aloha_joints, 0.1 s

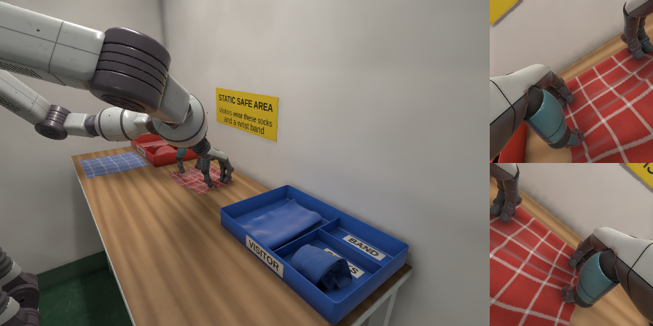R joints 80 35 -108 86 36 -44 75, 750 -113 20, 1 0 -100, 99 14 1, 44, tips 21 31 153, 29 95 154, 6 96 154. L joints 42 25 -50 88 14 -69 50, 732 80 20, 1 0 -100, -100 -4 -1, 58, tips 21 -19 153, 30 -98 155, 6 -97 155. Torso joints 570. Base. Camera 262 -967 477, 56 75 -36, 80 -59 1
[0.728, 0.428, -0.876, 1.543, 0.243, -1.213, 0.871, 0.49, 0.021, -0.019, 0.153, 0.030, -0.098, 0.155, 0.006, -0.097, 0.155, 1.397, 0.602, -1.885, 1.497, 0.622, -0.761, 1.303, 0.37, 0.021, 0.031, 0.153, 0.029, 0.095, 0.154, 0.006, 0.096, 0.154, 0.570, 0.000, 0.000, 0.000]

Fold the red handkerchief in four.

[0.724, 0.429, -0.877, 1.546, 0.240, -1.214, 0.873, 0.56, 0.021, -0.011, 0.153, 0.030, -0.098, 0.155, 0.006, -0.098, 0.155, 1.395, 0.604, -1.885, 1.500, 0.620, -0.762, 1.305, 0.39, 0.021, 0.029, 0.153, 0.029, 0.094, 0.155, 0.006, 0.095, 0.154, 0.569, 0.000, 0.000, 0.000]
